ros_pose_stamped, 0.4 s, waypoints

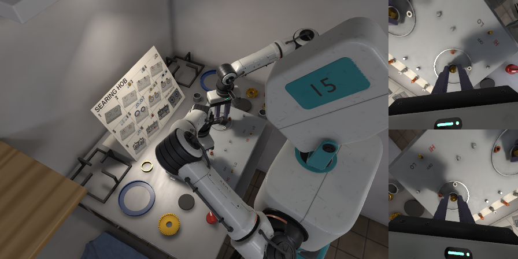R 455 -211 81, 0 0 -100, 60 80 0, 27. L 423 -8 78, 0 0 -100, -87 48 0, 27. Base. Camera 103 452 1032, 35 -46 -81, -80 -60 -1
right_pose: {position: {x: 0.4554, y: -0.2107, z: 0.0810}, orientation: {x: -0.317, y: -0.948, z: -0.001, w: 0.001}}
right_gripper: {position: 0.0272}
left_pose: {position: {x: 0.4229, y: -0.0077, z: 0.0782}, orientation: {x: -0.508, y: 0.861, z: -0.001, w: 0.000}}
left_gripper: {position: 0.0272}
base: {forward: 0.0000, left: 0.0000, turn_left: 0.000}

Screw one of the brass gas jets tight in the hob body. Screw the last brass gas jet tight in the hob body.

right_pose: {position: {x: 0.4554, y: -0.2106, z: 0.0809}, orientation: {x: -0.318, y: -0.948, z: -0.002, w: 0.000}}
right_gripper: {position: 0.0002}
left_pose: {position: {x: 0.4226, y: -0.0076, z: 0.0781}, orientation: {x: -0.507, y: 0.862, z: 0.000, w: 0.000}}
left_gripper: {position: 0.0002}
base: {forward: -0.0001, left: 0.0000, turn_left: 0.000}
